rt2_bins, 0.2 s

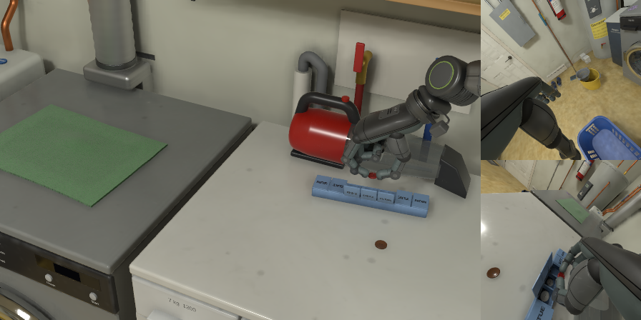R 382 -796 57, 0 0 -100, 99 15 0, 4, tips 21 39 128, 22 70 130, 7 53 77, -12 49 68, -26 49 62. L 729 268 190, 0 0 -100, -100 0 0, 114, tips 18 13 147, 25 -124 148, 5 -124 149, -15 -125 145, -33 -123 122. Camera 165 188 774, 37 -73 -57, -89 -45 0

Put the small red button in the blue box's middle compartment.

0 127 128 112 128 128 128 255 128 128 128 128 128 128 128 128 128 128 128 128 128 128 128 128 128 128 128 128 128 0 128 128 128 128 128 128 128 128 128 128 128 128 128 128 128
